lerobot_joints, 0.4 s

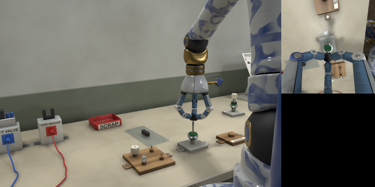R joints 37 16 21 113 -7 53 -151, 441 -125 106, 1 0 -100, -76 66 0, 19, tips 0 -19 132, 15 8 132, -15 8 133. Torso joints 499. Base. Camera -187 387 379, 87 -44 -23, -45 -89 -3
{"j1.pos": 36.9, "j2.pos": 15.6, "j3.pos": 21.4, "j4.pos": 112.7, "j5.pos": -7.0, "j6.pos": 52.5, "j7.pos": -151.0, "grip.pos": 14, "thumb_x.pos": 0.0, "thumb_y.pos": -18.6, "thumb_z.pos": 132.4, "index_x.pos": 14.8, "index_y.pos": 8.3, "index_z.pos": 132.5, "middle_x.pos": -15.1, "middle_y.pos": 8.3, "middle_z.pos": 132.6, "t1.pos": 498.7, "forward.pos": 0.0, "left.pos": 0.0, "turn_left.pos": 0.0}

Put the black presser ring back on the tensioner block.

{"j1.pos": 36.5, "j2.pos": 16.5, "j3.pos": 21.3, "j4.pos": 113.3, "j5.pos": -7.5, "j6.pos": 51.1, "j7.pos": -150.4, "grip.pos": 3, "thumb_x.pos": 0.0, "thumb_y.pos": -13.6, "thumb_z.pos": 129.4, "index_x.pos": 8.8, "index_y.pos": 5.3, "index_z.pos": 128.5, "middle_x.pos": -9.1, "middle_y.pos": 4.3, "middle_z.pos": 128.6, "t1.pos": 498.7, "forward.pos": 0.1, "left.pos": 0.2, "turn_left.pos": 0.0}
